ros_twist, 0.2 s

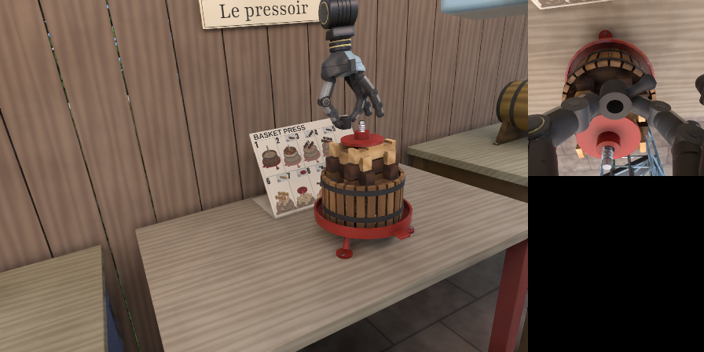R 486 -334 331, -7 3 -100, -64 -77 2, 31, tips 0 -29 175, 30 95 177, 0 25 178, -30 95 176. Camera 120 602 525, 55 -76 -34, -83 -55 -9

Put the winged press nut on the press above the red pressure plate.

twist: {linear: {x: -0.115, y: 0.112, z: 0.160}, angular: {x: 0.00, y: 0.00, z: 0.03}}
gripper: {position: 0.016}
thumb: {thumb_x: 0.000, thumb_y: 0.000, thumb_z: 0.000}
index: {index_x: 0.000, index_y: 0.000, index_z: 0.000}
middle: {middle_x: 0.000, middle_y: 0.000, middle_z: 0.000}
ring: {ring_x: 0.000, ring_y: 0.000, ring_z: 0.000}
